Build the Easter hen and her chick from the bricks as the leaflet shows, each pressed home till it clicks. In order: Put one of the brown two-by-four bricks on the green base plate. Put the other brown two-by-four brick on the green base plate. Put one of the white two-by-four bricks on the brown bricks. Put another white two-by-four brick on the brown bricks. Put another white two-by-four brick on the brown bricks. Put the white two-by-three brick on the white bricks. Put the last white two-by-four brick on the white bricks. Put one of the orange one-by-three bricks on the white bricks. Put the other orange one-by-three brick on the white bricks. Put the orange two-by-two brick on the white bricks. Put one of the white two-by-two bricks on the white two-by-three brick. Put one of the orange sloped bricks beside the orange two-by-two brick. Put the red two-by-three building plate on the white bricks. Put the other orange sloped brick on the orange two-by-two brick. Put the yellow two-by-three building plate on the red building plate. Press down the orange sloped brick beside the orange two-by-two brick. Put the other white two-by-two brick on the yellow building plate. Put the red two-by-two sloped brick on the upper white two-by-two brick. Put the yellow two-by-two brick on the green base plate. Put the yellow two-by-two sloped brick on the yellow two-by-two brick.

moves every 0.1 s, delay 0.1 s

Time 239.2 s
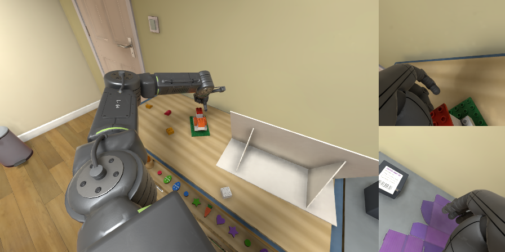C542 R644560224500600500581500558081t513490603i518589604m503590605r489590602l476588586e580514145 L519611410511599498513497401041t513497599i512424599m505463562r491466555l482467550e452555350 E555542

B478534440
B476538433
B475541428
B473543423
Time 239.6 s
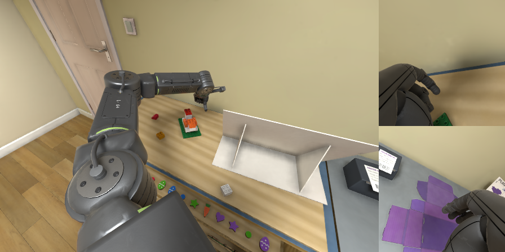C542 R644559224500600500581500558081t513490603i518589604m503590605r489590602l476588586e579514144 L519611410511599498513497401041t513497599i512424599m505463562r491466555l482468550e453555351 E555542

B472546420
B471547417
B471547417
B471546418
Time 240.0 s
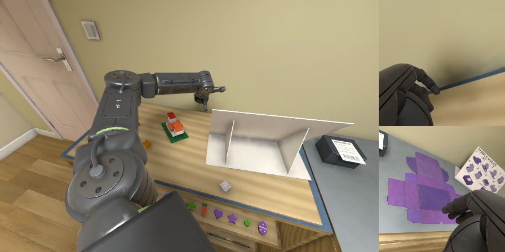C542 R644559224500600500581500558081t513490603i518589604m503590605r489590602l476588586e579514144 L520611410511599498513497401041t513497599i512424599m505463562r491466555l482468550e454555351 E555542

B472546420
B473544423
B474541427
B476538433
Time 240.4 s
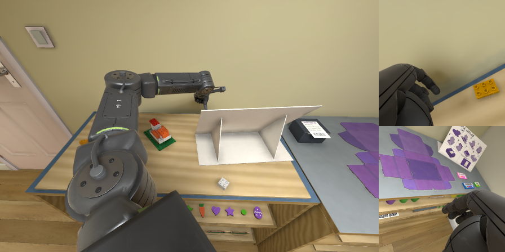C542 R644559224500600500581500558081t513490603i518589604m503590605r489590602l476588586e580514144 L520611410511599498513497401041t513497599i512424599m505463562r491466555l482468550e454555350 E555542

B478534439
B481529447
B484524456
B487519465
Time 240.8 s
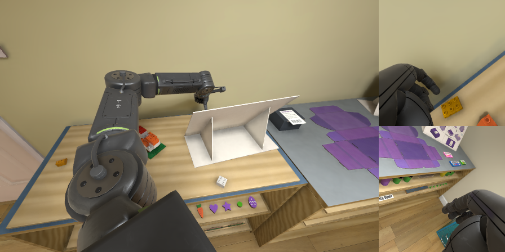C542 R644559224500600500581500558081t513490603i518589604m503590605r489590602l476588586e583514145 L520611410511599498513497401041t513497599i512424599m505463562r491466555l482468550e454555349 E555542

B490514475
B494508485
hold
hold
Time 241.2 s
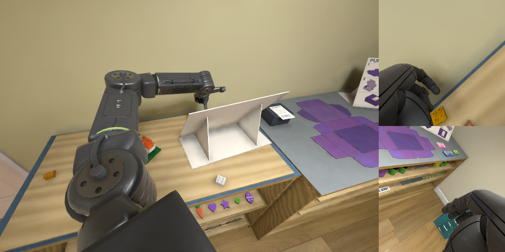C542 R644559224500600500581500558081t513490603i518589604m503590605r489590602l476588586e585514146 L520611410511599498513497401041t513497599i512424599m505463562r491466555l482468550e453555348 E555542

hold
hold
hold
hold
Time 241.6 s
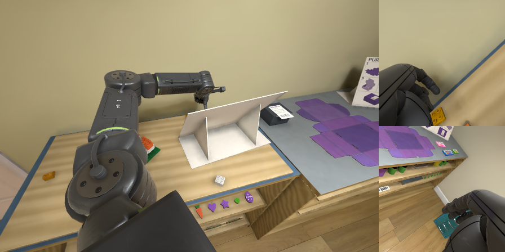C542 R644559224500600500581500558081t513490603i518589604m503590605r489590602l476588586e584514146 L519611410511599498513497401041t513497599i512424599m505463562r491466555l482468550e452555348 E555542

hold
hold
L499502499499499500500
L497506498498498500500
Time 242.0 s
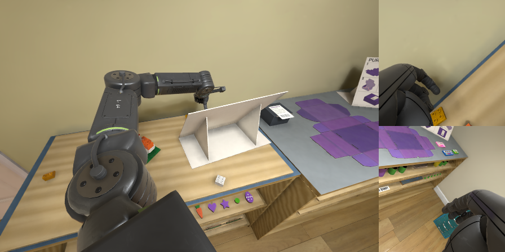C542 R644559224500600500581500558081t513490603i518589604m503590605r489590602l476588586e584514146 L520611410511599498513497401041t513497599i512424599m505463562r491466555l482468550e452555348 E555542

L495518497497496499500
L493529497495494499500
L493537497495493499500
L493539497495494500500
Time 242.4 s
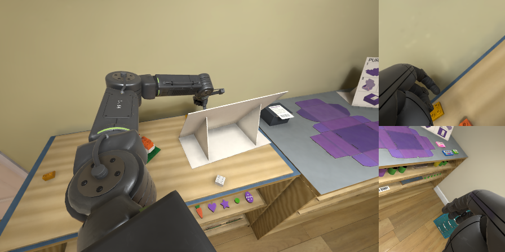C542 R644559224500600500581500558081t513490603i518589604m503590605r489590602l476588586e584514146 L518617409512599495518493402041t513497599i512424599m505463562r491466555l482468550e454556349 E555542

L495533497497495500500
L495524498498497500500
L497514498
hold
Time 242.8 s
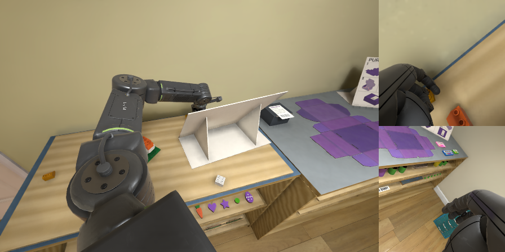C542 R644559224500600500581500558081t513490603i518589604m503590605r489590602l476588586e584514146 L517627408513599492523489403041t513497599i512424599m505463562r491466555l482468550e455558349 E555542

hold
hold
hold
Li500499500
Lt500503503i502496503m499499510
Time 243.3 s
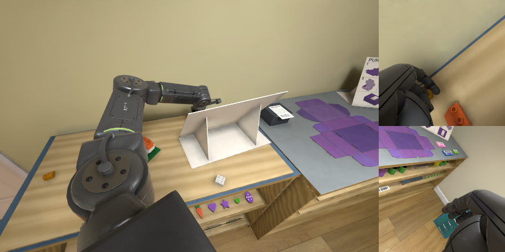C542 R644559224500600500581500558081t513490603i518589604m503590605r489590602l476588586e584514146 L516629408513599492523489403042t513497599i512424599m505463562r491466555l482468550e455559349 E555542

Lt500508505i504491505m499490528
Lt501511504i505491504m499465539
Lt502509502i505493502m501454531
Lt500505500m501459513
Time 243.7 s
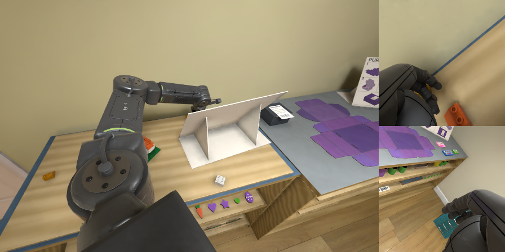C542 R644559224500600500581500558081t513490603i518589604m503590605r489590602l476588586e584514146 L516629408513599492523489403074t514509604i518412604m504433604r491466555l482468550e455559349 E555542

Li502499500m501477502
Li501500500
hold
L500501499t499495501i500508501m500506500
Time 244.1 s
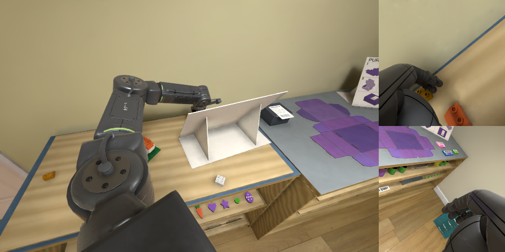C542 R644559224500600500581500558081t513490603i518589604m503590605r489590602l476588586e584514146 L516629408513599492523489403081t513510603i520411604m505411606r491466555l482468550e455559349 E555542

L499506499t499489501i500514501m500512500
L499511499t500488501i500513501m500511500
L499515499t500488500i500511500m500511500
L499515499500501500500t500489500i500509500m500512500
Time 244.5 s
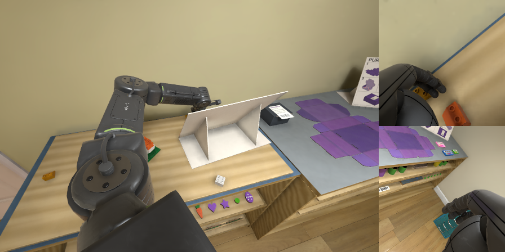C542 R644559224500600500581500558081t513490603i518589604m503590605r489590602l476588586e584514146 L516631408513599491523489403060t513497605i520427606m505424606r491466555l482468550e456559349 E555542

L499512499t500495500i500503500m500506500
L499508500t500495500i500503500m500505500
Lt500498500
Lt500489499i500506499m500506498r500500499l501499499
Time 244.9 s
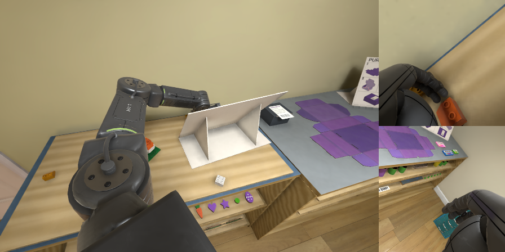C542 R644559224500600500581500558081t513490603i518589604m503590605r489590602l476588586e584514146 L516635408513599491522489403046t513490605i520432606m505432606r491466555l482468550e457561349 E555542

L500500499t500499500i500500499m500501500r500501500l501500500
Lt500501500i500499500
Lt500503500r500500501
hold
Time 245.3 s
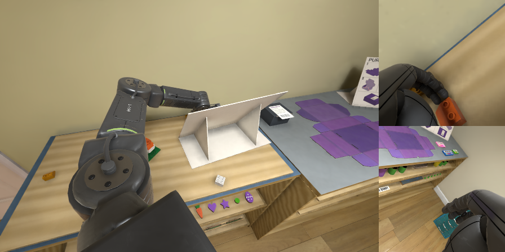C542 R644559224500600500581500558081t513490603i518589604m503590605r489590602l476588586e584514146 L516635408513599491522489403043t513488604i520433605m505433606r492466556l482467550e457561349 E555542

L499500499t500497500i500501500m500502499
L499502499t501488498i500506499m500506498r500500498l500500499
L499503499t500498500i500501500m500501500r500500499l500499500
Lt501490498i500506499m500505499r500500499l500500499
Lt499504501i500500501m500499501r500500501l500500501
